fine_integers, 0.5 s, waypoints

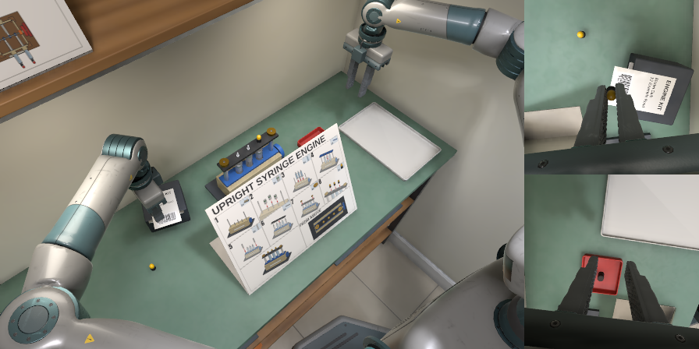R 719 -324 220, 0 0 -100, -98 -18 0, 38. L 650 360 153, 0 0 -100, 98 19 0, 12. Base. Camera 138 333 977, 49 -27 -83, -49 -87 0
71904,-32382,21989,-24144,20048,26,3839,65033,36009,15278,-20011,-24189,-35,1234,0,0,0

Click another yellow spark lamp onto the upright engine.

71886,-32446,21975,-24130,20036,42,3839,69135,17557,22097,-20037,-24214,-24,33,9,-13,1
